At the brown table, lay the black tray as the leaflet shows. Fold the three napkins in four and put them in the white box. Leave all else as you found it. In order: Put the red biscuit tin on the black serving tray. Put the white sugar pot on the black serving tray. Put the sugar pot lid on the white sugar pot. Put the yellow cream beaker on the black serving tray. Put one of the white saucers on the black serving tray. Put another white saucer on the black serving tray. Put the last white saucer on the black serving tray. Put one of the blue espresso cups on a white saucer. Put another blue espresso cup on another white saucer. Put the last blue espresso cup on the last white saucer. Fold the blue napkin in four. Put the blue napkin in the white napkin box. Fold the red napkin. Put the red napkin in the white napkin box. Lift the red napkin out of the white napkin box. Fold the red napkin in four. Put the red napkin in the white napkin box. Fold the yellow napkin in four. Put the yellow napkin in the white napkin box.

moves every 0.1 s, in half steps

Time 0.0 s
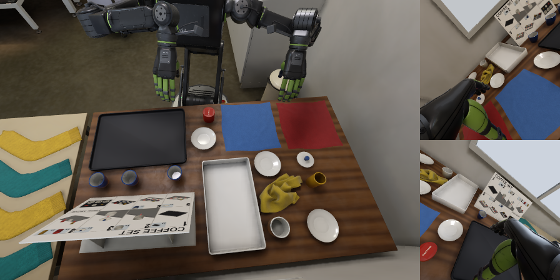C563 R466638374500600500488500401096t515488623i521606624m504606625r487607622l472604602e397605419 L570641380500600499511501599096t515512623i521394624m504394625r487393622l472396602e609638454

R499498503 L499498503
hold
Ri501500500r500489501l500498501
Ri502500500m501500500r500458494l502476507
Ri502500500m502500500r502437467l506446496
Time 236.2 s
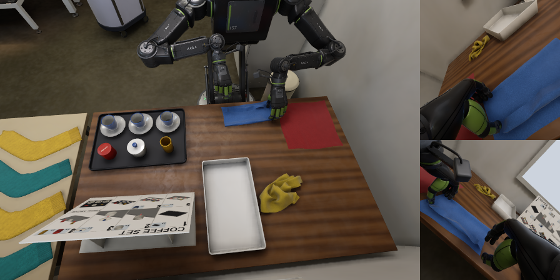C563 R518680402504598483523482404024t515527624i524566626m506567625r490540566l478539560e435645427 L575695387500600498490502599053t515489624i521421625m504421625r487420621l472418609e643654443

Lt499499501
hold
Lt499498500
Lt499500500r500501500l500501500
Lt500494499i500503500m500502500r500506500l500506500
Lt501489499i500506500m500503500
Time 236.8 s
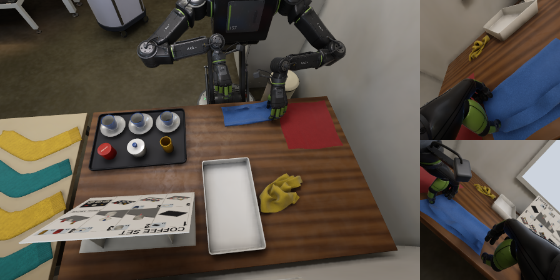C563 R518680402504598483523482404024t515527624i524566626m506567625r490540566l478539560e435645427 L575695387500600498490502599050t515487624i521422625m504421625r487422621l472420609e643654443

Lt501487498i500507499m500504499r500505500l500505500
Lt501493499m500504499r500505500l500504500
Lt500498500i500503500m500504500r500505500l500505500
Lt500502501r500505500l500504500
Li500500501l500503500
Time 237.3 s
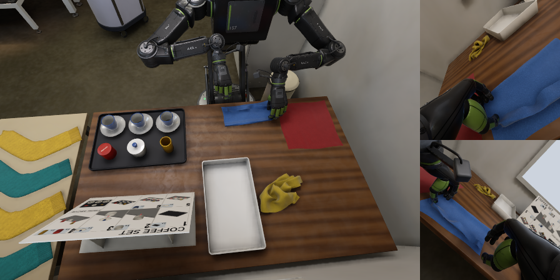C563 R518680402504598483523482404024t515527624i524566626m506567625r490540566l478539560e435645427 L575695387500600498490502599033t516476624i521429625m504427625r487431621l472428609e643654443

Li500501500m500502500r500503500l500503500
hold
Lr500502500l501502500
R498496501
R494494496 L501494502
R486488491 L501490502t500501500l500501500
R479484485 L499484503
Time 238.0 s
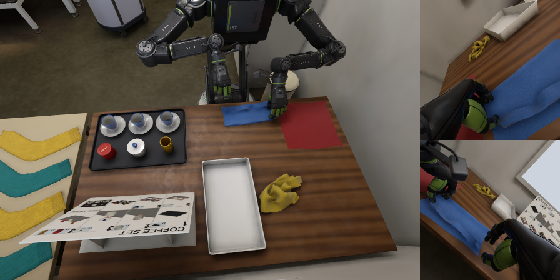C563 R517680401504598483523482404024t515527624i524566626m506567625r490540566l478539560e433643428 L575695387500600498490502599033t515478624i521430625m504429625r487434621l473432609e644654443

R472480479 L498480501
R469476476 L496478501t500503501i500494501m500495501r500492500l500491500
R466474473502500499500e465468527 L493478505t500508500i500490500m500491500r500485500l500486500
R465476471502498499500 L486480508503500501500t500503500i500495500m500496500r500492500l500492500
R465478471503496501500 L476484510507500502500t500505500i500495500m500496500r500493500l500493499
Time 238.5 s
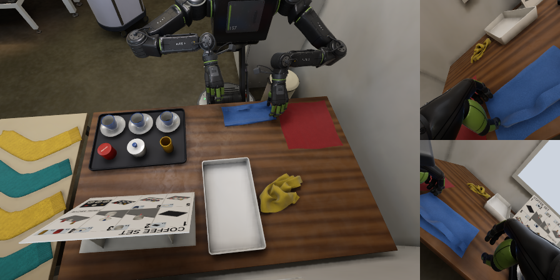C563 R508674393504599484524483404024t515527624i524566626m506567625r490540566l478539560e424637435 L573689388500600498490502599046t515484624i521422625m504422625r487423622l472421610e642652441

R464482469505496502500 L466488511509500501500t500501500i500500501m500500501r500499500l500498500e473492474
R463486467507494502500 L460490514509500501500t500504500i500497500m500497500r500496500l500496500
R462486468510492503500 L459494516509500501500t500501500i500500499m500499500r500499500l500499500
R463486467512492504500 L457494517509500501500t500503500i500497500m500497500r500497500l500498500
R463488467512492504500 L457492517509500501500t500501500i500499500m500499500r500499500l500499500
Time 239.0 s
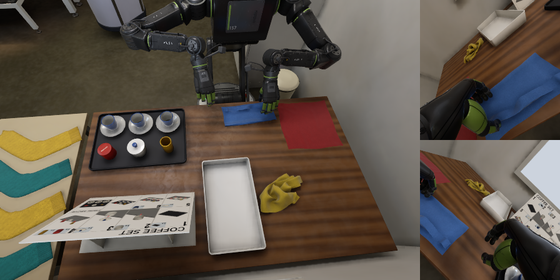C563 R499670385503600491529491405024t515527624i524566626m506567625r490540566l478539560e419632441 L564688391499600506490494599051t515486624i521420625m504420625r487420622l472418609e633652434

R466488468510492503500 L461494515509500501500t500502500i500498500m500498500r500498500l500498500
R470488473507494502500 L467496513507500502500
R480492482505496502500 L477496511506500500500
R489494489503496503500 L486496508
R496496495 L493496505
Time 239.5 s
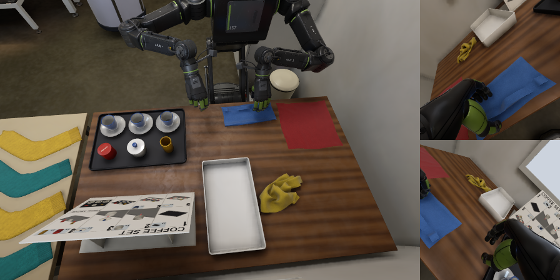C563 R490668378500600500536500407024t515527624i524566626m506567625r490540566l478539560e418631442 L554687395499599514490486599055t515488624i521418625m504418625r487418622l472415609e625652430

R499496498 L499498503501500502500
hold
hold
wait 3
R503498503 L503500503
hold
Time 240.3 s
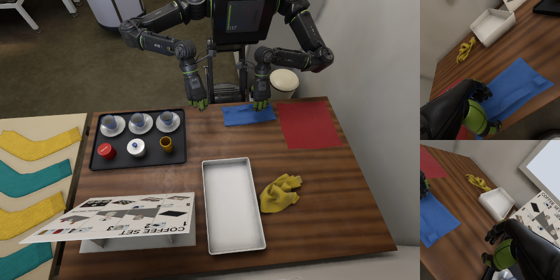C563 R490668377500600500536500407024t515527624i524566626m506567625r490540566l478539560e418631442 L554687395498599514490486599055t515488624i521418625m504418625r487418622l472415609e625652430

hold
L500498500
L496500501
L492502501
L483506500
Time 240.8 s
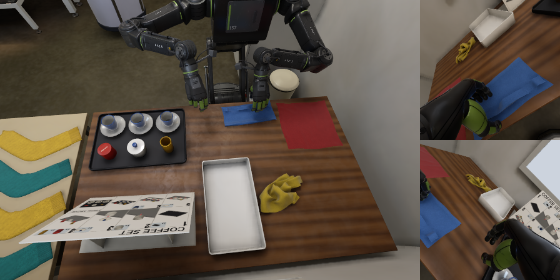C563 R490668377500600500536500407024t515527624i524566626m506567625r490540566l478539560e418631442 L553687395498599514490486598055t515488624i521418625m504418625r487418622l472415609e625653430

L476508499
L471510498
L474512500
L479512502
L488512503e488500496
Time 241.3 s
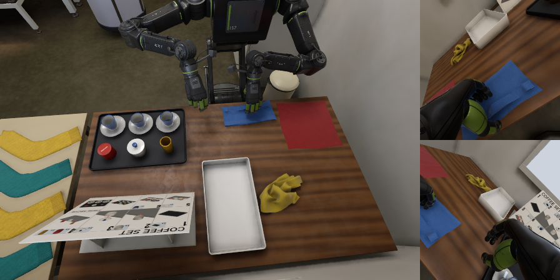C563 R490668377500600500536500407024t515527624i524566626m506567625r490540566l478539560e418631442 L545691394499599514490486598055t515488624i521418625m504418625r487418622l472415609e618655428

L495514504
L498512505
L500508511
L501502514
L500500517
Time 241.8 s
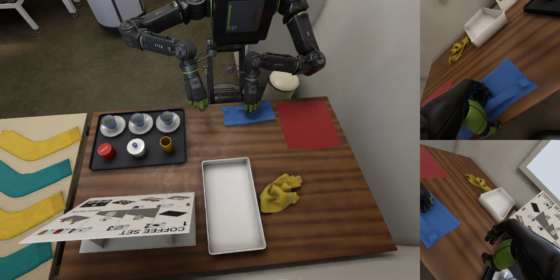C563 R490668377500600500536500407024t515527624i524566626m506567625r490540566l478539560e418631442 L545694396498599514490486599055t515488624i521418625m504418625r487418622l472415609e618656428

L501498519
L499498520
L501498519
L500498517
L498498518
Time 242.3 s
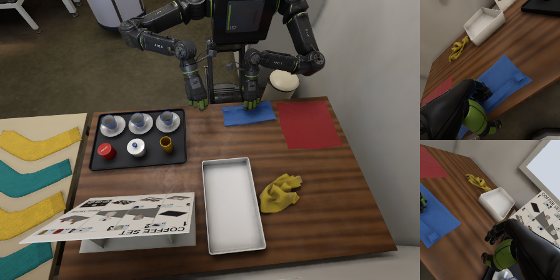C563 R490668377500600500536500407024t515527624i524566626m506567625r490540566l478539560e418631442 L544694401498599514490486599055t515488624i521418625m504418625r487418622l472415609e618657429

L499498520
L499498520
L499498520e499494496
L499498520e500486494
L501498519e502486495
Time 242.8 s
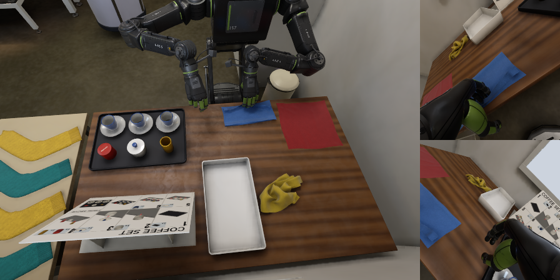C563 R490668377500600500536500407024t515527624i524566626m506567625r490540566l478539560e418631442 L543694406498599514490486599055t515488624i521418625m504418625r487418622l472415609e618656428

L500498517e500486496
L501498513
L501498508
hold
hold
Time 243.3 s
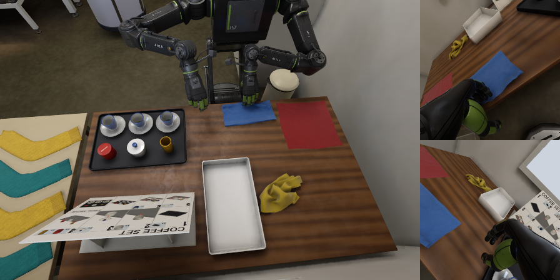C563 R490668377500600500536500407024t515527624i524566626m506567625r490540566l478539560e418631442 L543694408498599514490486599055t515488624i521418625m504418625r487418622l472415609e618655428

hold
hold
hold
L503498503
L507498502
L513498501
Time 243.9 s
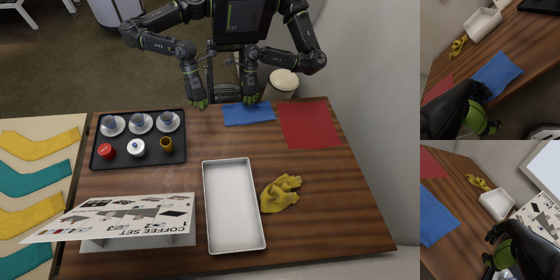C563 R490668377500600500536500407024t515527624i524566626m506567625r490540566l478539560e418631442 L544694408498599514490486598055t515488624i521418625m504418625r487418622l472415609e618655428

L518498502
L519498503
L519498505
L520498503
L522498502
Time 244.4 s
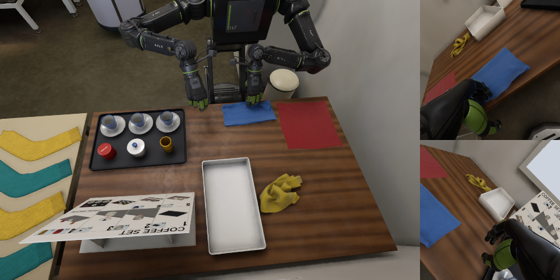C563 R490668377500600500536500407024t515527624i524566626m506567625r490540566l478539560e418631442 L549694409498599514490486599055t515488624i521418625m504418625r487418622l472415609e623654430

L522498502
L520498503
L520498503
L520498503
L520498503
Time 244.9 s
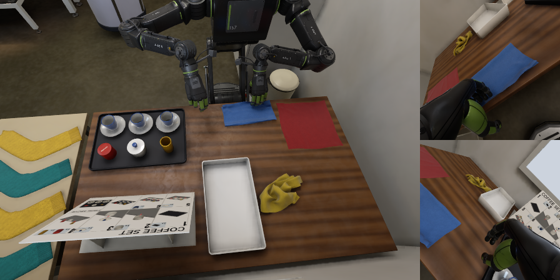C563 R490668377500600500536500407024t515527624i524566626m506567625r490540566l478539560e418631442 L555694409498599514490486599055t515488624i521418625m504418625r487418622l472415609e629654433

L520498503
L522498500
L521498498
L520498501
L520498501
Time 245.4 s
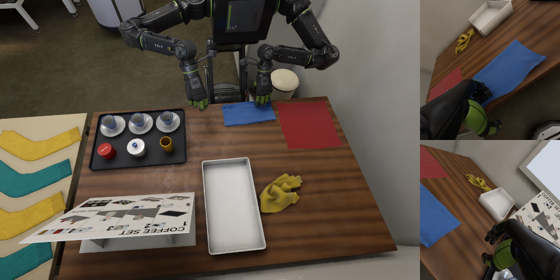C563 R490668377500600500536500407024t515527624i524566626m506567625r490540566l478539560e418631442 L560694409498599514490486599055t515488624i521418625m504418625r487418622l472415609e634653435

L521498498
L521498498
L520500501e518490508
L520500501
L520498501
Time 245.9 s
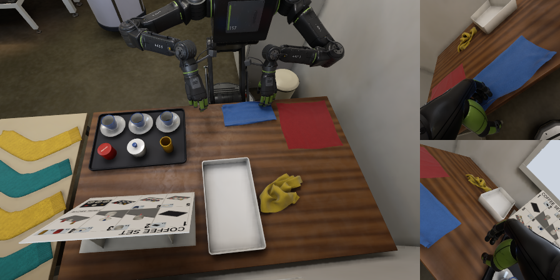C563 R490668377500600500536500407024t515527624i524566626m506567625r490540566l478539560e418631442 L565694408498599514490486599055t515488624i521418625m504418625r487418622l472415609e639652438

L520498503
L520498503
L521498505
L520498507
L518498508
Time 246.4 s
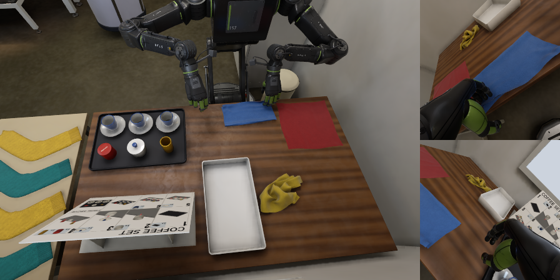C563 R490668377500600500536500407024t515527624i524566626m506567625r490540566l478539560e418631442 L571694409498599514490486599055t515488624i521418625m504418625r487418622l472415609e644651442

L518498508
L520498507
L518498508
L516498507
L513498506
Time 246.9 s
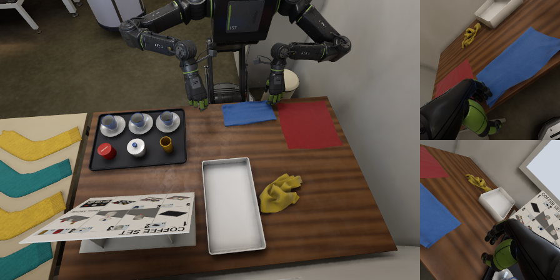C563 R490668377500600500536500407024t515527624i524566626m506567625r490540566l478539560e418631442 L575694410498599514490486599055t515488624i521418625m504418625r487418622l472415609e648650446

L510500505
hold
hold
hold
L502494499
L502490499
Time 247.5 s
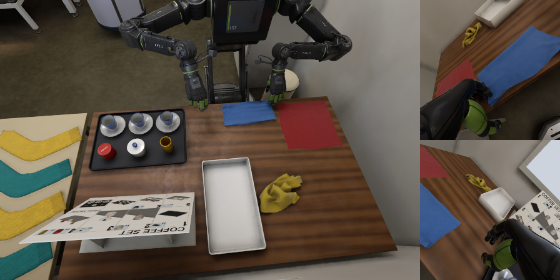C563 R490668377500600500536500407024t515527624i524566626m506567625r490540566l478539560e418631442 L576694410498599514490486599055t515488624i521418625m504418625r487418622l472415609e649650447

L503484497
L504478494t500498500i500501500m500501500r500504500l500505500
L506480489497500499500t500499500r500501500l500501500
L507484484496498500500t500496500i500504500m500504500r500503500l500503500
L506490476493498498500t500495500i500502500m500501500
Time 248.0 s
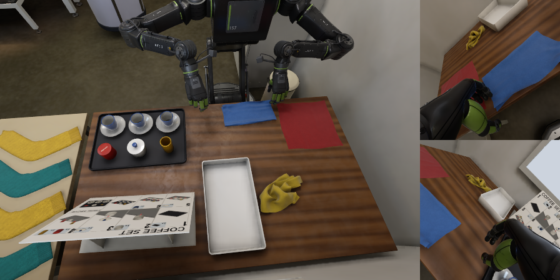C563 R490668377500600500536500407024t515527624i524566626m506567625r490540566l478539560e418631442 L578689407499599512489488599050t515486624i521420625m504420625r487420622l472419609e649648446

L505496470489498500500i500504500m500505500r500505500l500504500
L506500465489498500500t500499500i500501500m500501500l500503500
L508502467488498498500t500494500i500504500m500503500r500505500l500505500
L508502467488498498500t500496500i500505500m500505500e499496498
L506502467488498498500t500496500r500504500l500504500
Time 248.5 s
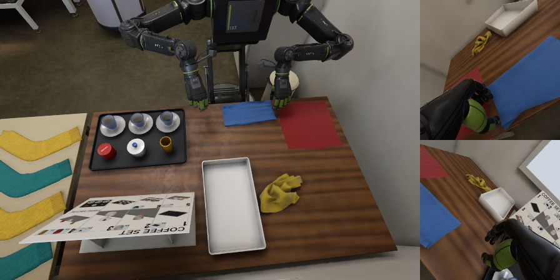C563 R490668377500600500536500407024t515527624i524566626m506567625r490540566l478539560e418631442 L579690397500600501487499599038t515479624i521426625m504426625r487427622l472425609e649647446

L504502473489498500500t500497500i500505500m500505500
L503506481492498501500t500496500i500501500m500501500
L503508490t500498500i500502500m500502500
L503512497t500496499i500502499m500502499
L501514502t499501500i500501500m500501500
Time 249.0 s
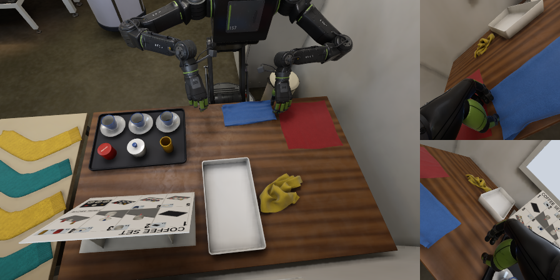C563 R490668377500600500536500407024t515527624i524566626m506567625r490540566l478539560e418631442 L580693392500600497486503599030t516475624i521430625m504430625r487429622l472426609e649649446

L501514502
L501512502
L501510502
L501508502
L501504502
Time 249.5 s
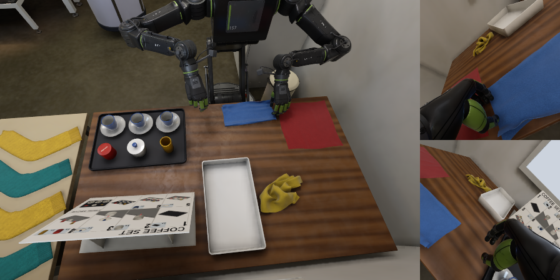C563 R490668377500600500536500407024t515527624i524566626m506567625r490540566l478539560e418631442 L580695392500600497486503599033t514477624i521429625m504429625r487429622l472426609e649651447

L501504502
Lt501500500
L501504504499500498500
Lt501499500
hold
L501502502
L501500502
L501498502
L501496502t501499500
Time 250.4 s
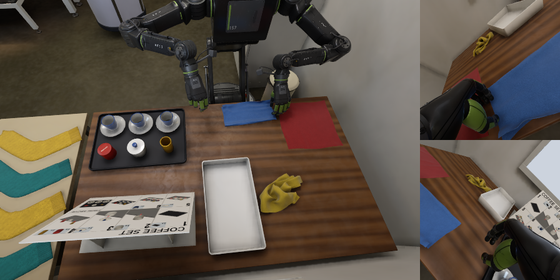C563 R490668377500600500536500407024t515527624i524566626m506567625r490540566l478539560e418631441 L580695392501600497486503599032t515477624i521429625m504429625r487429622l472426609e648651447

L499492503
L496492501t501500500
L496496501
L496500501t500501500
L496502501
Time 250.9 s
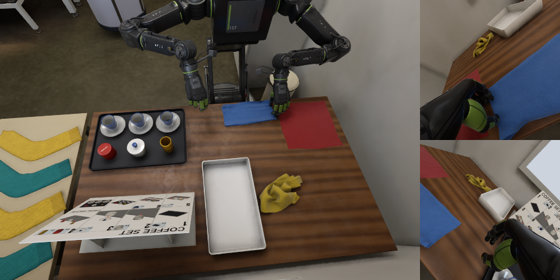C563 R490668377500600500536500407024t515527624i524566626m506567625r490540566l478539560e418631442 L579695392501600496486504599032t516477624i521429625m504429625r487429622l472426609e648651446

L498504501
L501504502
L501504502
hold
L503504503
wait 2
Lr500503500l501504500
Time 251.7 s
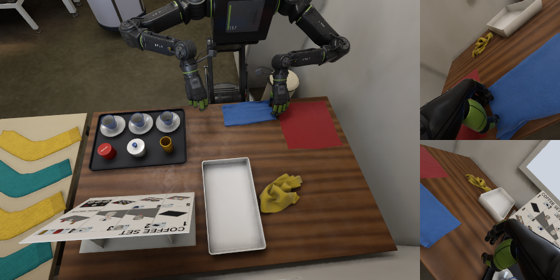C563 R490668377500600500536500407024t515527624i524566626m506567625r490540566l478539560e418631441 L579696392501600497486504599032t515477624i521429625m504429625r487429622l472426609e647651446

Lt500493499i500504499m500503499r500506500l501506500
Lt501485497i500508499m500505499
Lt501480495i500510498m500506498l500503500
Lt501487497m500504499r500503500l500503500
L501500502t500498500i500503500r500504500l500504500
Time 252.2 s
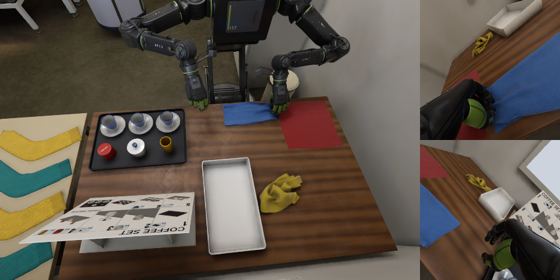C563 R490668377500600500536500407024t515527624i524566626m506567625r490540566l478539560e418631441 L579696392501600497486503599007t516459620i521439623m504435624r487435622l473433609e647651446

R501496504 Lt500504502i500500501m500501501
Lt499506502i500498501m500500501r500501500l500501500
Lt499509502i500495501m500498501r500496500l500496500
Lt499511502i500493501m500496500r500494500l500494500
Lt499510502m500497500r500495500
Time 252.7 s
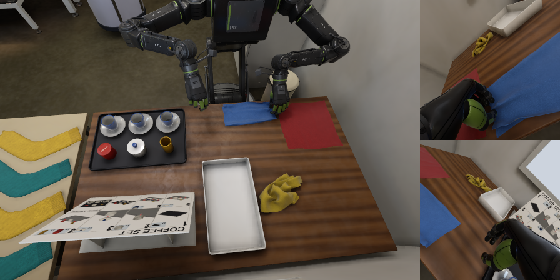C563 R490668378500600500536500407024t515527624i524566626m506567625r490540566l478539560e418631442 L579696392501600496486504599017t515467623i521436625m504434625r487435622l473432609e647651446

Lt500509502i500495501
Lt500504502i500498501m500499501r500503500l500503500
Lt501495499i500503499m500501500r500505500l500505500
Lt502487497i500508498m500503499
Lt502483495i500509497m500505498
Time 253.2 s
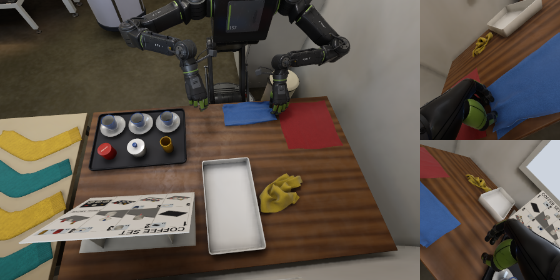C563 R490668378500600500536500407024t515527624i524566626m506567625r490540566l478539560e418631442 L579696392501600497486503599016t515466623i521436624m504434625r487437622l472435609e647651446

Lt501489497i500506499m500503499
Lt500498500i500502500r500502500l500502500
Lt499504502i500499501m500500501
Lt499505502r500502500l500503500
Lt499505502r500502500
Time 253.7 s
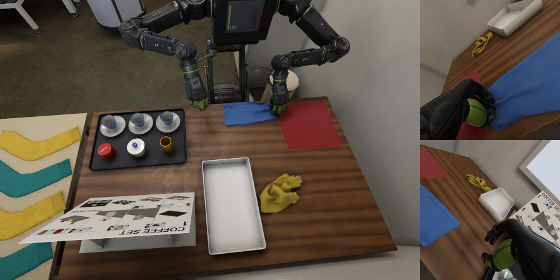C563 R490668378500600500536500407024t515527624i524566626m506567625r490540566l478539560e418631442 L579696392501600496486504599006t516459622i521440624m504436624r487439622l472437609e647651446

Lt500502501m500501500r500502500
Lt500497499i500502500m500502500l500501500
Lt501493497i500504499m500503499
Lt501489496i500506498m500504499r500501500l500501500
R501498502 Li500506499
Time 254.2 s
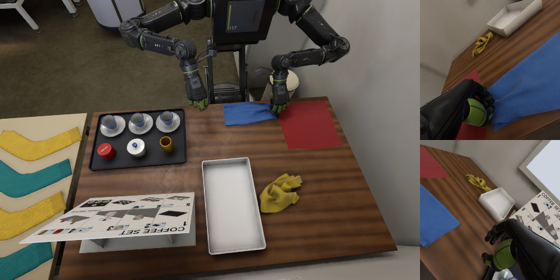C563 R490668378500600500536500407024t515527624i524566626m506567625r490540566l478539560e418631442 L579696392501600496486504599000t516455620i521442624m504440624r487441622l472439609e647651446

hold
L501500502t501493498m500502500r500501500l500501500
Li499507498m500502500r500502500l500502500
Lt501492497m500502500r500502500l500502500
Li499508498m500502500r500502500l500502500
Lt502491497i500509497
Lr500501500l500501500
Lm500501500r500502500l500502500
Lt502490496i499510497m500502500
hold
Lr500501500
Lm500501499r500501500l500501500
Li499511496
L501500502t502489495
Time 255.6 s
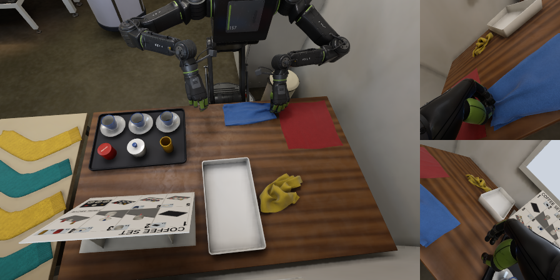C563 R490668378500600500536500407024t515527624i524566626m506567625r490540566l478539560e418631441 L579696392501600496486504599000t515454621i521442625m504446623r487447622l472445609e647651446

L501498502m500501500
L501494502
L498488501t502489496
L496484501
L496484501
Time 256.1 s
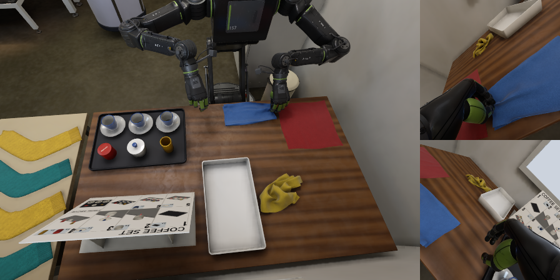C563 R490668377500600500536500407024t515527624i524566626m506567625r490540566l478539560e418631442 L578694392501600497486503599000t515453621i521442625m504446624r487447622l472445609e647651445

L496482500m500502499r500501500l501501500
L496482500t502489495e499486492
L498484501
L499486503i499512496
L498490501
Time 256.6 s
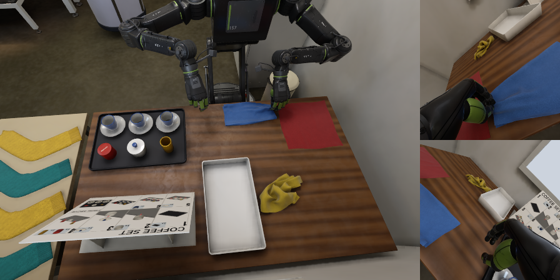C563 R490668377500600500536500407024t515527624i524566626m506567625r490540566l478539560e418631442 L577690392501600496486504599000t514452621i521443625m504446624r487448622l473446609e646648444

L498494501
L501496502r500501500
hold
hold
hold
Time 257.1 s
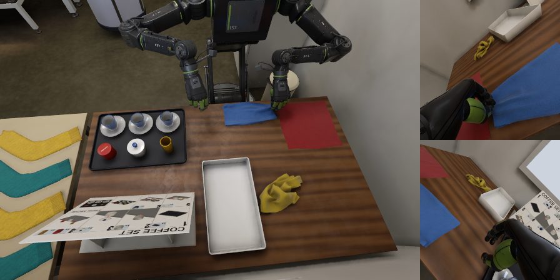C563 R490668378500600500536500407024t515527624i524566626m506567625r490540566l478539560e418631442 L577689392501600497486504599000t513452621i520443625m504446624r487449622l473446609e646648443

hold
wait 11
R496496501 L498496501
R492494501500502500500 L494492500
R483492500 L489488500501500497500
R474492500500502500500 L485484500500500496500
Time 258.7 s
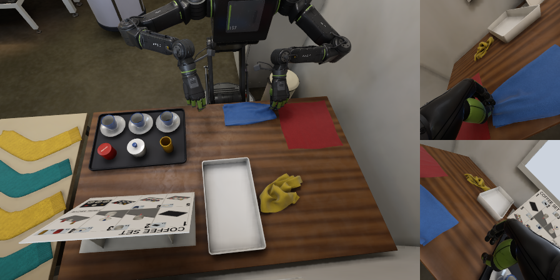C563 R487667377500600500535500406024t515527624i524566626m506567625r490540566l478539560e417630443 L575688392502600497486503599000t513452621i520443625m504446624r487449622l473446609e645648442

R464488497500504500500 L478480498500500496500
R456486498500504500500 L474476495500500494500
R449484496500504500500 L470474495502500493500
R447484497500506500500 L464472497502500493500
R447482495500506500500 L462474496501500491500
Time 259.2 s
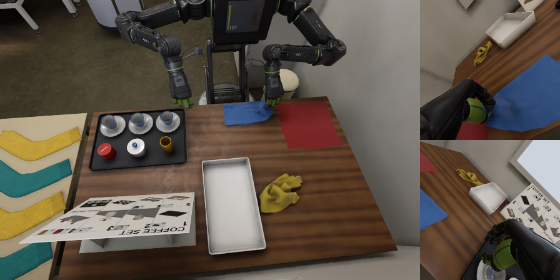C563 R474664376500600500530500405024t515527624i524566626m506567625r490540566l478539560e413629450 L567682390508600498486503599000t513452621i520443625m504446624r487449622l473446609e636645433

R447482495500504500500 L464476495501500491500
R445482498500504500500 L462478496501500491500e448478467
R447482497500506500500 L462480496500500489500e448466467
R451482496498506501500 L464482495500500489500e451456470
R456486498498504501500 L466484496502498493500e454458475
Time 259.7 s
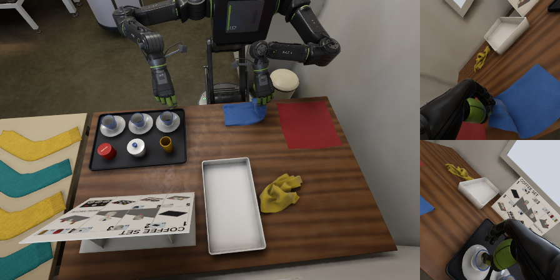C563 R459660374500600500526500403024t515527624i524566626m506567625r490540566l478539560e409627457 L556676388518598499487503599000t513452621i520443625m504446624r487449622l473446609e622638424

R465488499500504500500 L473486498500500496500e466468483
R471488498 L480488499500500496500e471472488
R482490498 L488492498e482476492
R490494502 L494494500499500498500e490480495
L498496501
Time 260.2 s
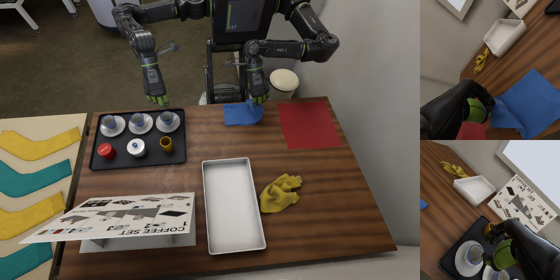C563 R453658374500600500525500403024t515527624i524566626m506567625r490540566l478539560e408626460 L552674388521598499486504599000t513452621i520443625m504446624r487449622l473446609e615630421

R501498502500502500500
hold
hold
hold
L498498501
L494498500501500497500e490484495
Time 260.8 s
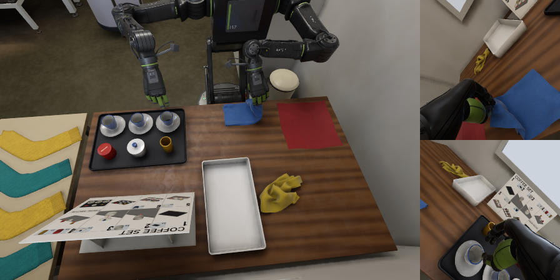C563 R453658374500600500524500403024t515527624i524566626m506567625r490540566l478539560e408626460 L551675387521598500486503599000t513452621i520443625m504446624r487449622l473446609e615630421

L487498501e480474493
Re499500498 L481496501500500496500e470478490
L473496498500500494500e458474491
L470498495500500494500e451470491
L466502496501500491500e448478493
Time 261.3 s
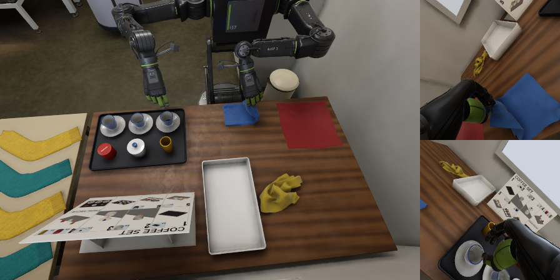C563 R453658374500600500524500403024t515527624i524566626m506567625r490540566l478539560e408626460 L545675386527596500486504599000t513451621i520443626m504446624r487449622l473446609e606623419

L462502496501500491500
L458502497501500491500
L460506496500500489500e438512496
L460512496501500491500e439520498
L462512496501500491500e441510502
